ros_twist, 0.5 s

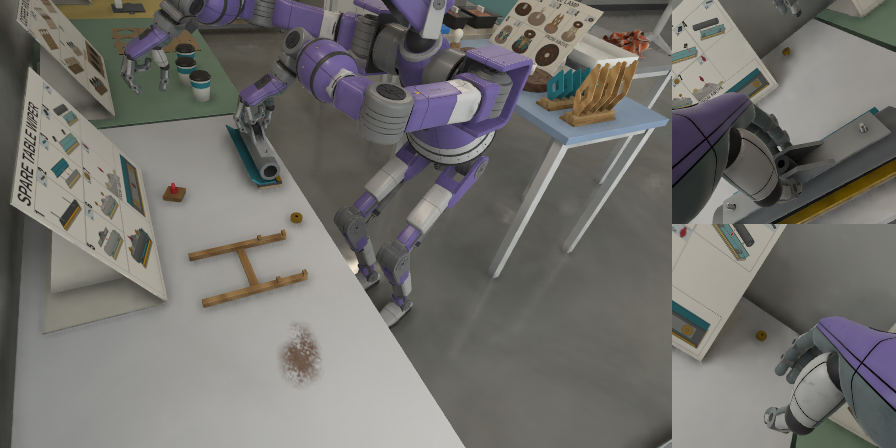R 655 -356 940, 0 0 -100, 95 -30 0, 37, tips 15 21 124, 24 73 125, 6 72 125, -10 40 66. L 480 -173 875, 2 0 -100, -96 29 -2, 27, tips 15 -26 124, 24 -68 125, 6 -68 125, -10 -43 56. Base. Camera 1017 644 1428, -55 -51 -66, -74 66 11

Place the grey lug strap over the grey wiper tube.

right_twist: {linear: {x: 0.000, y: 0.000, z: 0.000}, angular: {x: 0.00, y: 0.00, z: 0.00}}
right_gripper: {position: 0.037}
right_thumb: {thumb_x: 0.000, thumb_y: 0.000, thumb_z: 0.000}
right_index: {index_x: 0.000, index_y: 0.000, index_z: 0.000}
right_middle: {middle_x: 0.000, middle_y: 0.000, middle_z: 0.000}
right_ring: {ring_x: 0.000, ring_y: 0.000, ring_z: 0.000}
left_twist: {linear: {x: -0.001, y: 0.000, z: -0.001}, angular: {x: 0.00, y: 0.00, z: 0.00}}
left_gripper: {position: 0.033}
left_thumb: {thumb_x: -0.004, thumb_y: 0.049, thumb_z: 0.013}
left_index: {index_x: 0.004, index_y: -0.030, index_z: 0.006}
left_middle: {middle_x: 0.001, middle_y: -0.025, middle_z: 0.006}
left_ring: {ring_x: 0.000, ring_y: 0.000, ring_z: 0.000}
cmd_vel: {linear: {x: 0.000, y: 0.000}, angular: {z: 0.000}}
